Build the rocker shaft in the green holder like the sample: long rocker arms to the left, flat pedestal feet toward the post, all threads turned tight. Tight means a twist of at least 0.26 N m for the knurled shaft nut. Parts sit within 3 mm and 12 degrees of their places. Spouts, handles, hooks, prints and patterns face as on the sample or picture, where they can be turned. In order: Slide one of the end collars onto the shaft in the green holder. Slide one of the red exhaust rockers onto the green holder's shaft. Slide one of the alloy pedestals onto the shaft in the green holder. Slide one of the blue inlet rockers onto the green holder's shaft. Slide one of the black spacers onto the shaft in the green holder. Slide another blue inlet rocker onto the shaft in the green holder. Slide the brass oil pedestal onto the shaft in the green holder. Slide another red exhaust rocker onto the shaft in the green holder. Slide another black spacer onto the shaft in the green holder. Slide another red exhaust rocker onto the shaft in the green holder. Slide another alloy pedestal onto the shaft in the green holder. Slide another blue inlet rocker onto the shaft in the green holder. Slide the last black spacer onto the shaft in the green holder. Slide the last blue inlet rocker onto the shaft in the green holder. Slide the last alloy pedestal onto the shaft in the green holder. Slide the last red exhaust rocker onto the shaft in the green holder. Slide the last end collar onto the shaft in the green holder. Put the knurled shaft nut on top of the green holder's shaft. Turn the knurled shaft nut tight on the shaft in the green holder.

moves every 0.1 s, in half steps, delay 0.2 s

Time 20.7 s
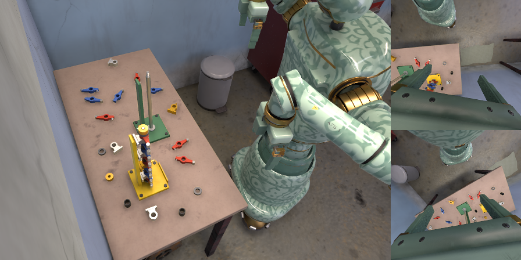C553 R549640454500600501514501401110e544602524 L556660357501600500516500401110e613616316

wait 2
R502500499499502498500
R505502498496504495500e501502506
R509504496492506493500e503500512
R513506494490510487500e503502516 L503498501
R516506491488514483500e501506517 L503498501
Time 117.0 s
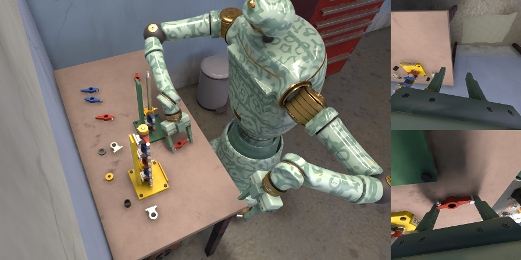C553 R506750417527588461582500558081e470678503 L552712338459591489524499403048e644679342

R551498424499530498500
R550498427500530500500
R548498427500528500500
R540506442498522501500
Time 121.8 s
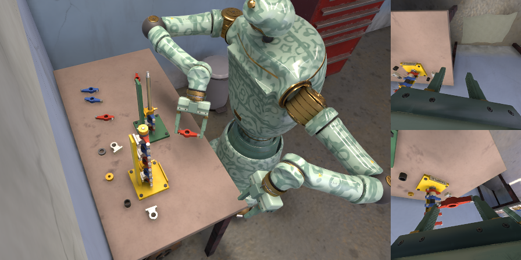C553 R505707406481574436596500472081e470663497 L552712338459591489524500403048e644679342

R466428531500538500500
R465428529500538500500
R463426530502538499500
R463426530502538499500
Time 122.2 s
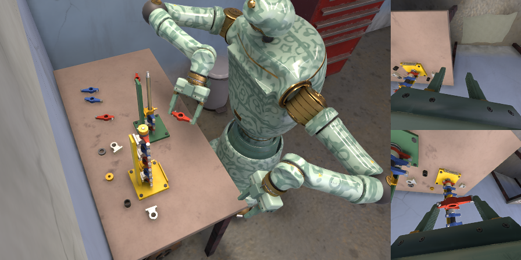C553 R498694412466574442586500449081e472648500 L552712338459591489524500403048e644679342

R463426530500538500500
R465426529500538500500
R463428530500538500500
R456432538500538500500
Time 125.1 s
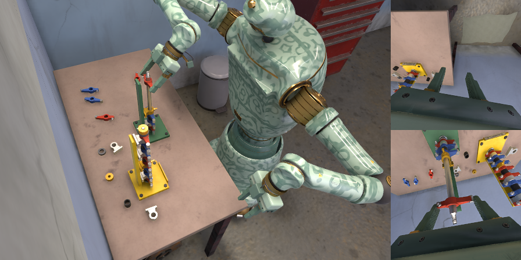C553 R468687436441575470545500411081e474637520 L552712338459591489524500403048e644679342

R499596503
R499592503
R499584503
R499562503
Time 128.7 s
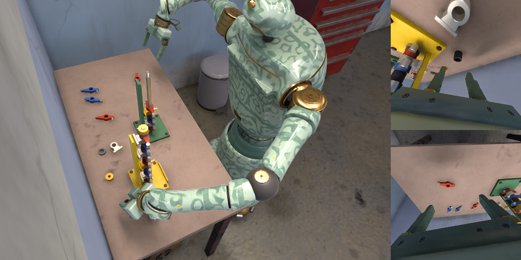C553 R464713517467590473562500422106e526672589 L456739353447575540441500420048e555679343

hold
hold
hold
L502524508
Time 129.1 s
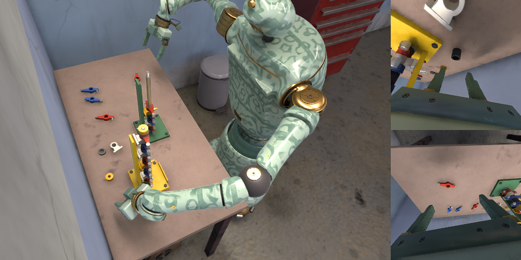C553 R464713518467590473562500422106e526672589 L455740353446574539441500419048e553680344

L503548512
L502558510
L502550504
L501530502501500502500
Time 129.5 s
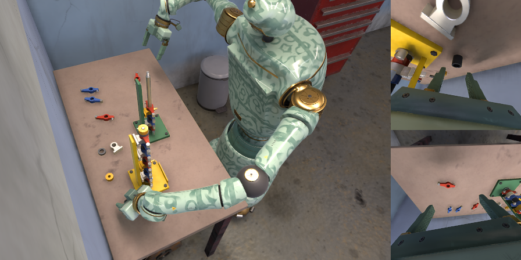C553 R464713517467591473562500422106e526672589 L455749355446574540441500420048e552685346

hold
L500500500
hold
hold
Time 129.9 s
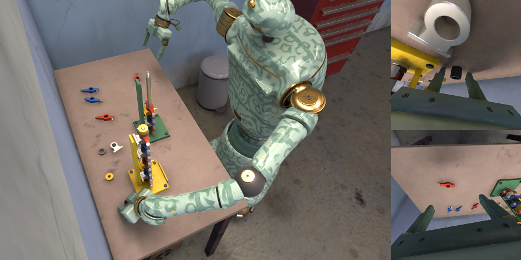C553 R464713517467590473562500422106e526672589 L455752355446574540441500419048e552688347

hold
hold
L502498499
hold
hold
L501498502
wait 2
L502498499500500500460
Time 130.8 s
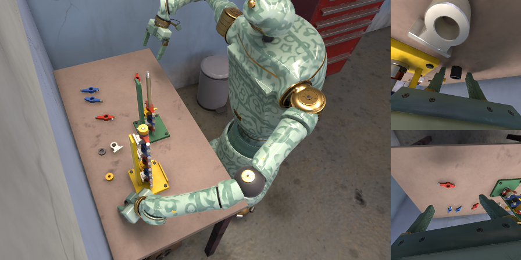C553 R464713517467590473562500422106e526672589 L455752355446574540441500419048e552688347

L502498499500500500460
L500498500500500500470
hold
L501482502
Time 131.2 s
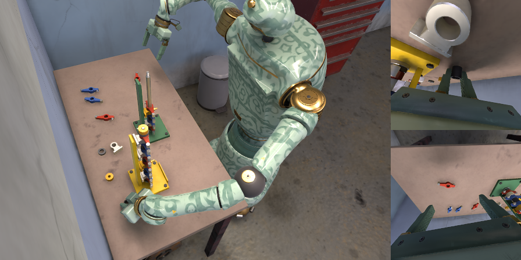C553 R464713517467590473562500422106e526672589 L456752355446574540441500419022e552688347

L503456501
L515430500500496500500e527446463
L538416500500492500500
L563418502500486500500
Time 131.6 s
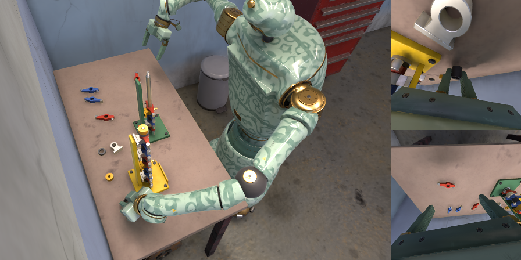C553 R464713517467591473562500422106e526672589 L456746355446574539441500419022e555682343

L584432506500480500500
L595442510500476500500
L596444513502474499500e593422468
L590438518502472499500e584426481
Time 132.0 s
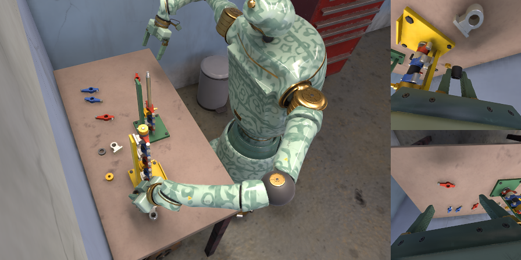C553 R464713517467590473562500422106e526672589 L473728356440574530455499411022e574666331

L582432526502472499500e581440489
L558426540500472500500e554452497
L521424556499474498500e505458506
L493420567499474498500e470450516
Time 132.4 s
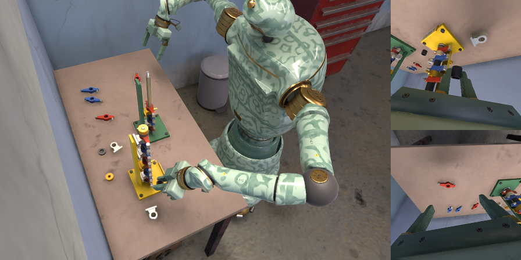C553 R464713517467590473562500422106e526672589 L488716360435573519472500404022e590652329

L485418573500476500500e456438524
L492414574501478502500
L500416572500476500500
L497418572502476499500
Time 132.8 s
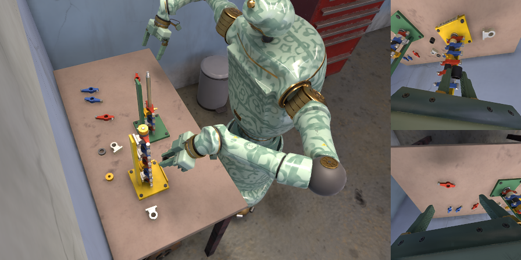C553 R464713518467591474562500422106e526672589 L488697377432573505492500400022e582640334

L489422577502474499500
L479428580500474500500
L469434582500474500500
L461442584500474500500
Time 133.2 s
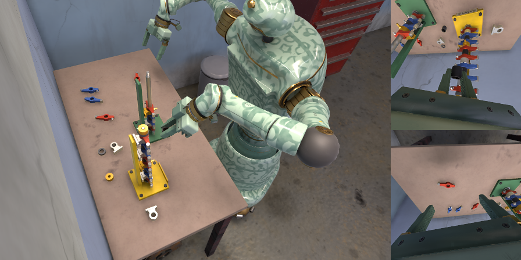C553 R464713517467591474562500422106e526672589 L486682390433574494509500400022e571622347

L452448583501474502500
L449454585501474502500e434470605
L451462586502476499500
L458472592502478499500
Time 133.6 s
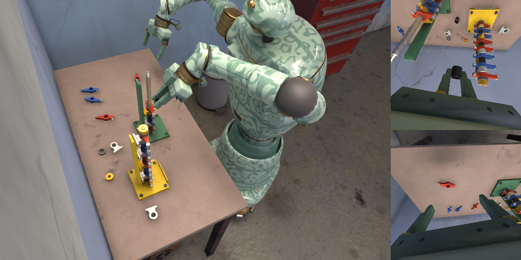C553 R464713518467591474562500422106e526672589 L475669410436574479531499405022e557611370

L469482600501482502500
L483494593499488503500e460508591
L496504572e469516558
L501508546500498500500e483512534
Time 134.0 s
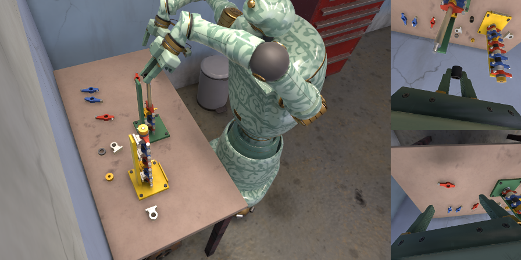C553 R464713518467591474562500422106e526672589 L468665428440574470544500410022e547610394

L503504521e494504516
hold
hold
hold
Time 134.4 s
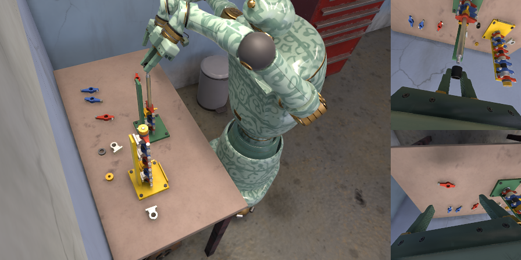C553 R464713518467590473562500422106e526672589 L468666436440574469545499411022e545611398

hold
hold
L502508499
L502518499503500501500
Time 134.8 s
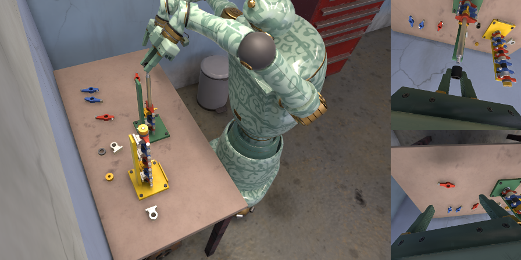C553 R464713518467590473562500422106e526672589 L468666436440574469545499411022e545611398

L500528500
L500536500
L503544501
L503554501
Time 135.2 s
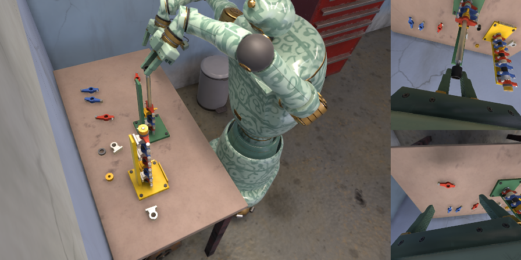C553 R464713518467590473562500422106e526672589 L468672436440574470545501411022e543613398

L500574500
L500588500
L500594500
L500596500
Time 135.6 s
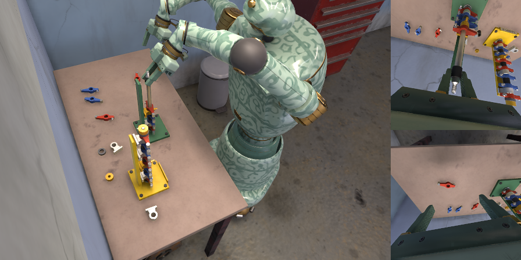C553 R464713518467590473562500422106e526672589 L468689436440574470545501411022e539618399

L500594500e465552505
L500586500e464560494
L500564500500500500500e468560488
L500540500e478546486
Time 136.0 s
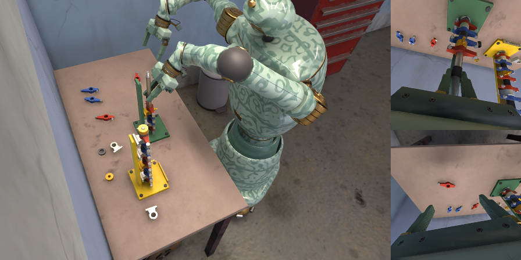C553 R464713518467590473562500422106e526672589 L468707436440574470545501411022e532628400

L500518500e489526490
hold
hold
hold
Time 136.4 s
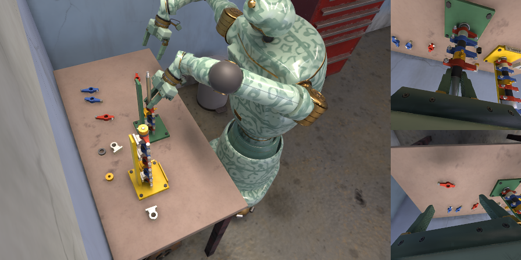C553 R464713518467590473562500422106e526672589 L468712437439574470545500411022e529635398

L502502499502500499526
hold
L500502500
hold
R492504488500504500500 L514494507
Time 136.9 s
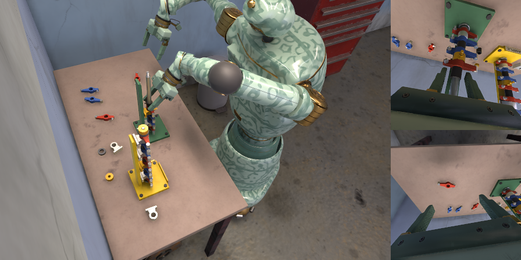C553 R464713518467591473562500422106e526672589 L468713436440574470545501411048e529635398

R476514467500508500500 L539488517
R461522443500514500500 L554488513502502495500
R449528427499518503500 L554490488505508487500
R442534417499520503500 L550496451506510484500
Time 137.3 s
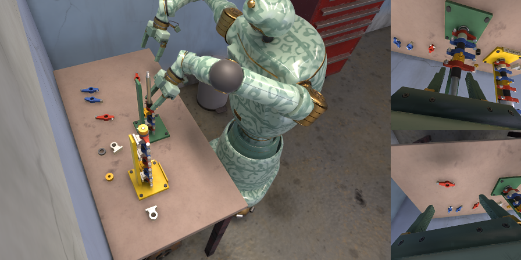C553 R459716511465591476557500418106e516669586 L475711439440575471544501410048e530631398

R440536411499522503500 L547500419505510487500
R441534410499522503500e396478418 L546500402504508489500
R442534412497522503500 L546500398504506489500
R440532413497522503500 L549500396502504490500
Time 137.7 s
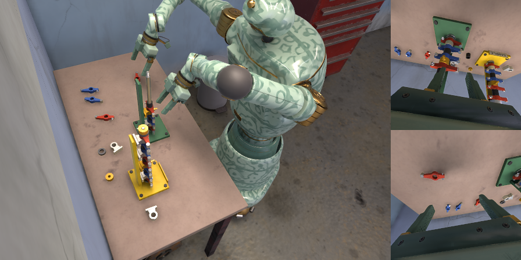C553 R446724493461590481544500410106e493664570 L485711424446581478538501408048e537628379

R440534413498520501500 L549502396501504493500
R440534413498520501500 L549500396501504493500
R441534415499522503500 L550500398503502492500
R441534415500522504500e456510390 L551500400501502493500
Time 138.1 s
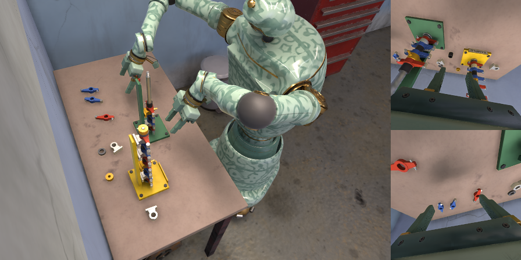C553 R435731477458590486531500405106e477664549 L494711405450584482535500406048e551630356

R441534415499522503500e466514388 L553500399501504493500
R447530423499518503500e478518394 L553500399501504493500
R459522439499514503500 L553500399501504493500
R474512463499510503500 L556502402501504493500e625558445
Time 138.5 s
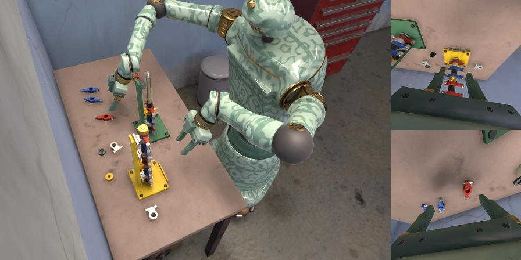C553 R421740457455589494514501401106e469667525 L506711382454587485532501405048e574636338

R488506483 L556502402501504493500e624568459
L559502403501504493500e624566474
R500498500498500501500 L566500408499504494500e623574486
L578502416499504494500
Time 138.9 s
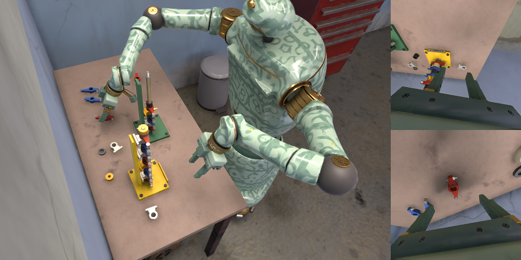C553 R417742452454589496510501400106e469669518 L518712361457590489528501404048e601649329

L589504424
L594504435499502498500
L599506446499502498500
L590506457499502498500
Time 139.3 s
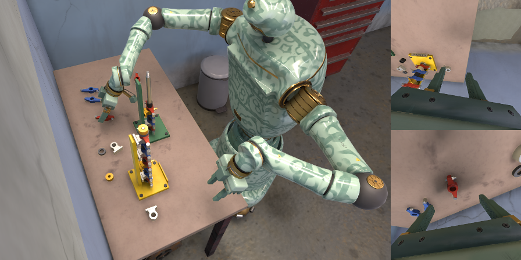C553 R417742452454588496510500400106e469669518 L536712345459591490526501403048e628666332

L574504469
L548502480
L523500492499500498500
hold
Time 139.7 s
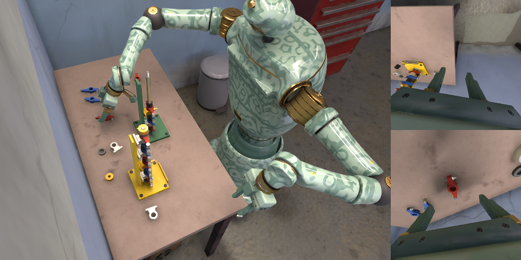C553 R417742452454588495510500400106e469669518 L551713339459591490524501403048e644678342

hold
R501524502500500500460
R503548503501500502460
R503556503501500502468 L500500500
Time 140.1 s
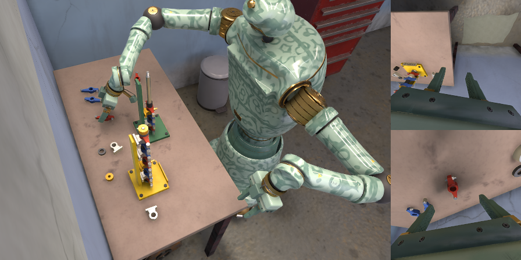C553 R417744452454588496510500400085e469670518 L552713338459591490524500403048e645679342

R503546501
R501528502
hold
hold
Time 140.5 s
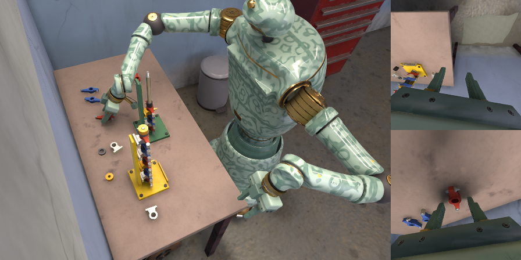C553 R418753452453588496510501400053e469676516 L552713338459591490524500403048e645679342

hold
hold
R500500500500500500460
R500500500500500500460
R502500499500500500460
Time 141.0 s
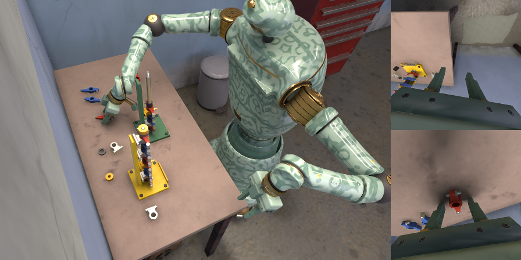C553 R418754452453588496510501400042e469676516 L552713338459591490524500403048e645679342

R503498501500500500490
R501490506500496500490
R500476515500494500490
R501472537498486501500
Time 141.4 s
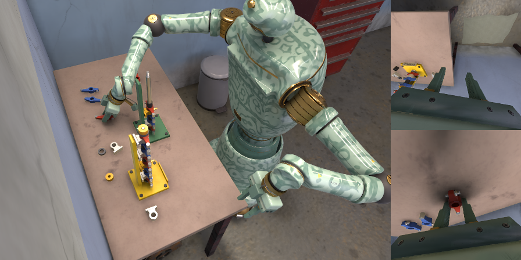C553 R418754452453588496510501401028e469676517 L552713338459591490524500403048e645679342

R502482563498476501500e508482580
R502494581500470500500
R501498585500468500500
R501498585500468500500
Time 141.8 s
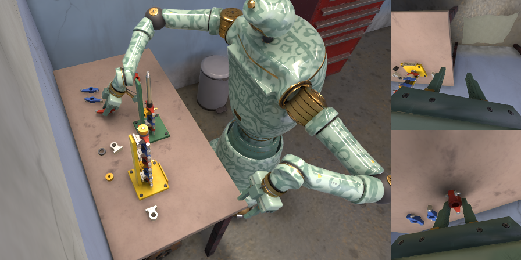C553 R418750462454588489523500403028e471673532 L552713338459591490524500403048e645679342

R504498586500468500500
R503498584500468500500
R502498582499468503500
R502506567499474503500
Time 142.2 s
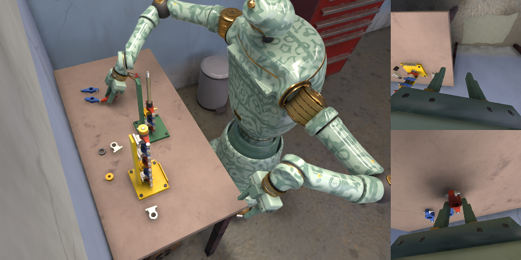C553 R419750483459588477549499413028e478672551 L552713338459591490524500403048e645679342

R501520541500484500500e514500522
R499522518
R498514505
R501506502501498502500
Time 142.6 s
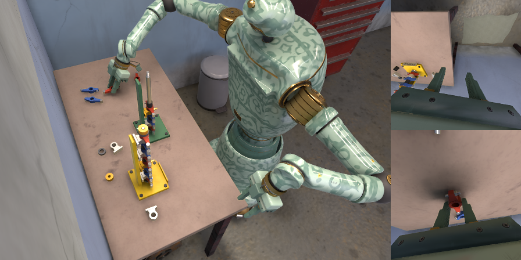C553 R419753493462588471560499420028e482672558 L552713338459591490524500403048e645679342

R501500502
hold
hold
R500502500500500500526
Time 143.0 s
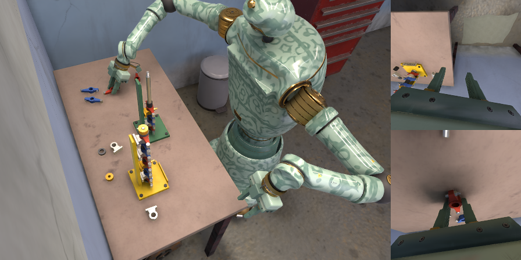C553 R419754493462588471560500420028e482673558 L552713338459591490524500403048e645679342

hold
hold
hold
R501496502
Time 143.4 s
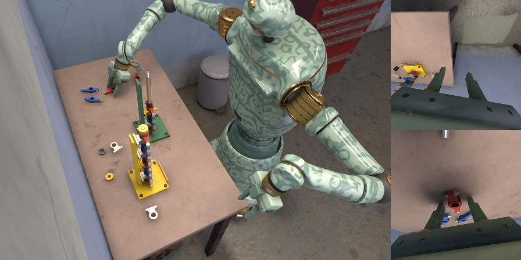C553 R419754493462588471560500420054e482673558 L552713338459591490524500403048e645679342

R501474502500502500500
R500450500500504500500
R500448500498516501500
R500462500497528503500
R499480503497534503500
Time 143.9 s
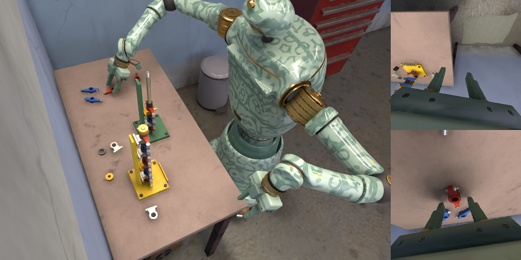C553 R419747493461588472558500418054e484670560 L552713338459591490524500403048e645679342

R499492503497536503500
R500498500498536505500
R500498500498536505500
R501498502498536505500
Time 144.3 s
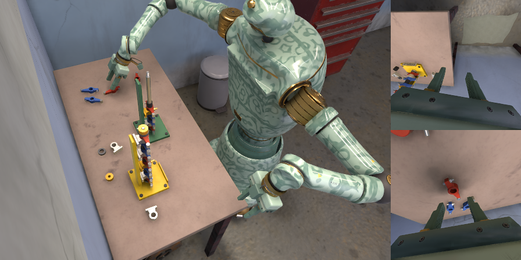C553 R419744493451586483532500405054e483670559 L552713338459591490524500403048e645679342

R501498502500536504500e486496480
R501498502500536504500
R498498501500538504500
R501498502500538504500
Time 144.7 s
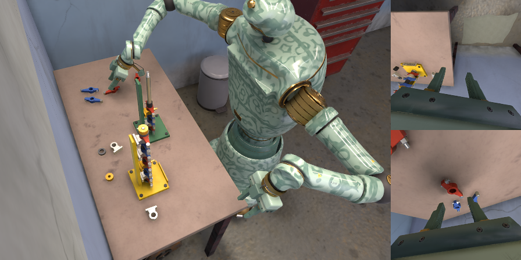C553 R419743494445583496506500400054e480670555 L552713338459591490524500403048e645679342

R501498502500536504500
R500498500500536504500
R500498500502536505500
R501498502502536505500
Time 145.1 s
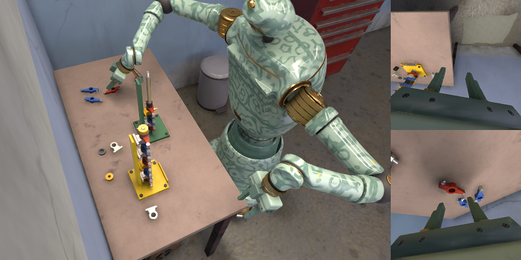C553 R419743494443582510482499402054e477671549 L552713338459591490524500403048e645679342

R501498502502536504500
R501498502502536504500
R501498502502536504500e484494455
R499498503504536505500
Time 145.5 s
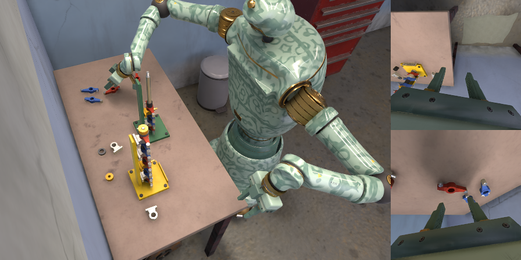C553 R418742494445579528453500412054e473672541 L552713338459591490524500403048e645679342

R498496501504536505500
R500498500503536503500
R501498502503534503500
R501498502503528503500
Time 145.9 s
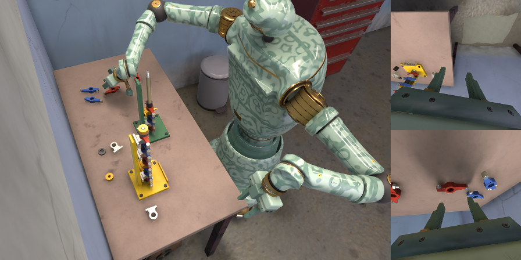C553 R418742494453576544431500427054e471671531 L552713338459591490524500403048e645678342

R501498502503520501500
R501498502501512502500
hold
R502498499500500500500
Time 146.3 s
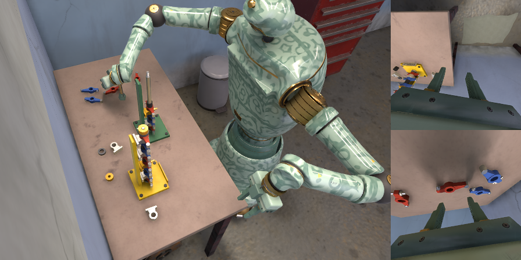C553 R418742495459575553421500439054e470671525 L552713338459591490524500403048e645678342

hold
R500500500
hold
hold
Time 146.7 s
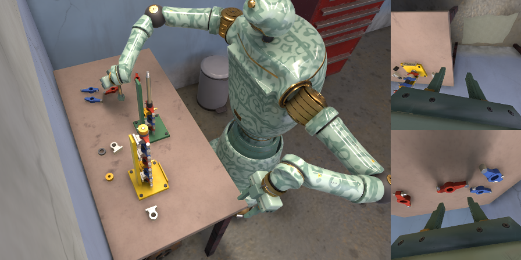C553 R418742495460575553420500439054e470671525 L552713338459591490524500403048e645678342

hold
R501498502500500500540
R501498502500500500540
R500498500500500500540
R502500499500500500514
hold
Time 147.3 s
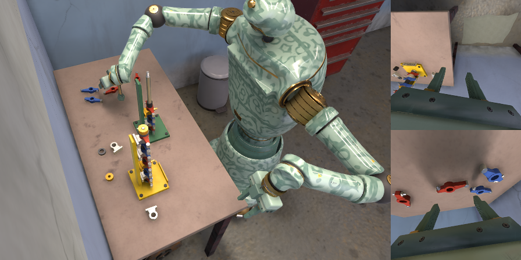C553 R418742495460575553420500439094e470671525 L552713338459591490524500403048e645678342

hold
R499510503
R496532506500498500500
R497546508500496500500
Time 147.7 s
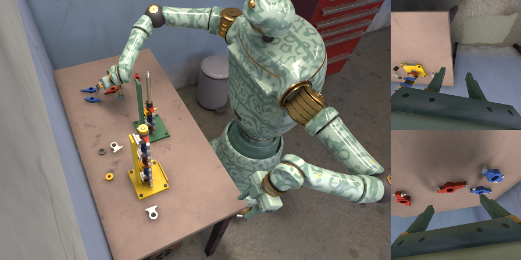C553 R418743495460575553420500439108e470672525 L552713338459591490524500403048e645678342

R498548505
R501536502
R501516502
R500502500
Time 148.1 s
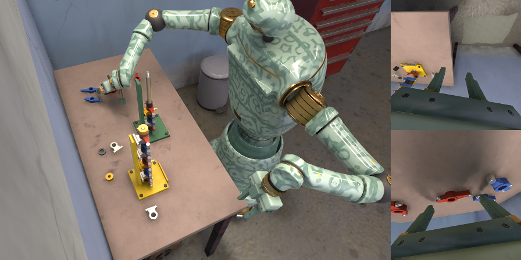C553 R417752496459575552421500438108e470677524 L552713338459591490524500403048e645678342

hold
hold
hold
R500498500500500500460
R501498502500500500460
